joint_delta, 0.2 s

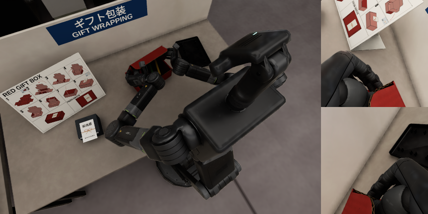R joints 20 16 -43 109 -28 -83 148, 523 -118 952, 84 34 -42, 26 -93 -25, 0, tips 13 37 124, 18 50 125, 4 53 125, -13 53 122, -27 50 109. L joints 41 25 -68 110 -11 -100 171, 511 111 952, 84 -29 -47, -17 -94 28, 0, tips 14 -39 124, 21 -53 125, 5 -55 125, -13 -55 122, -27 -51 109. Torso joints 368. Base. Camera -60 317 1818, 31 -23 -92, -57 -82 1

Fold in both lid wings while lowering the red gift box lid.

R397525493483343656626500t506529486i502492497m501495498r501495498l502498499 L357501529492287613527500t504471487i499512495m500508496r501508496l500500500 B500500500
